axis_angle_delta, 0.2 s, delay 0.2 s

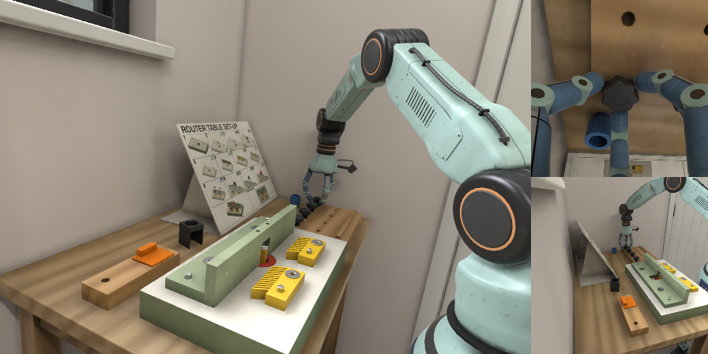R 291 -519 25, 0 0 -100, 50 87 0, 34, tips 0 -25 147, 22 13 147, -22 13 147. Base. Camera 167 481 312, 29 -93 -23, -94 -32 10

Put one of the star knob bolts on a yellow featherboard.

gripper: 1.5; thumb: 0.0 1.5 -0.5; index: -1.9 -1.1 -0.9; middle: 1.9 -1.1 -1.0
